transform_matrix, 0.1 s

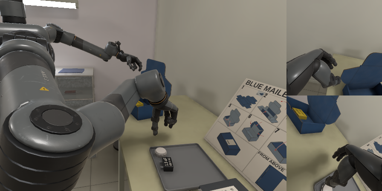R 462 -258 82, 1 0 -100, 96 27 1, 66, tips 16 5 123, 27 88 125, 6 88 124, -13 40 66. L 659 280 201, 6 -74 -67, -100 -8 0, 35, tips 17 -21 123, 26 -72 125, 6 -72 125, -13 -40 67. Base. Camera 74 -711 407, 52 79 -32, 84 -53 4
right matrix: -0.271 0.963 0.008 0.462 0.963 0.271 0.004 -0.258 0.002 0.009 -1.000 0.082; gripper: 0.066; thumb: 0.016 0.005 0.123; index: 0.027 0.088 0.125; middle: 0.006 0.088 0.124; ring: -0.013 0.040 0.066
left matrix: 0.058 -0.997 0.058 0.659 -0.669 -0.082 -0.739 0.280 0.741 0.004 -0.671 0.201; gripper: 0.035; thumb: 0.017 -0.021 0.123; index: 0.026 -0.072 0.125; middle: 0.006 -0.072 0.125; ring: -0.013 -0.040 0.067
base: 0.000 0.000 0.000

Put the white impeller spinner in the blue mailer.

right matrix: -0.295 0.955 0.000 0.437 0.955 0.295 -0.002 -0.297 -0.002 0.000 -1.000 0.070; thumb: 0.016 0.006 0.123; index: 0.028 0.087 0.125; middle: 0.006 0.087 0.124
left matrix: 0.058 -0.997 0.059 0.659 -0.669 -0.083 -0.739 0.280 0.741 0.004 -0.672 0.201; index: 0.025 -0.072 0.125
